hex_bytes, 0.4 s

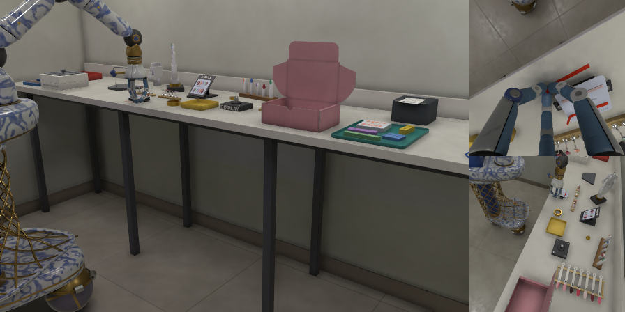R -413 338 1865, -1 100 0, 12 0 99, 4, tips 0 -9 147, 9 5 147, -9 5 147. Base. Camera 1153, 0 30 95, 100 1 0

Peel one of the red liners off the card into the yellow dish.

800800800800800800FFF8008217E57CC7D67D88437E97DA800800800
